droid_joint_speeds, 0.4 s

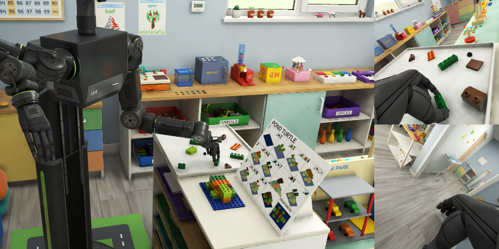R joints 56 139 -60 144 82 -44 47, 277 -442 421, -1 0 -100, 92 -39 -1, 81, tips 13 -10 103, 18 89 104, 3 90 105, -11 90 102, -24 88 86. L joints -5 4 19 91 -29 -70 92, 395 433 28, 28 1 -96, 14 -99 3, 17, tips 13 -19 105, 13 -61 105, 5 -37 63, -8 -34 56, -18 -33 50. Torso joints 838. Base. Camera 1013 -1094 910, -42 82 -40, 88 47 5

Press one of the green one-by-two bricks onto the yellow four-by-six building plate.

[0.00, 0.00, 0.00, 0.00, 0.00, 0.00, 0.00, 0.00, 0.000, 0.000, 0.000, 0.000, 0.000, 0.000, 0.000, 0.000, 0.000, 0.000, 0.000, 0.000, 0.000, 0.000, 0.000, 0.00, 0.00, 0.00, 0.00, 0.00, 0.00, 0.00, 0.99, 0.003, -0.026, -0.008, 0.002, 0.020, -0.007, 0.000, 0.000, -0.010, 0.000, 0.000, -0.009, 0.002, 0.000, -0.007, 0.000, 0.000, 0.000, 0.000]
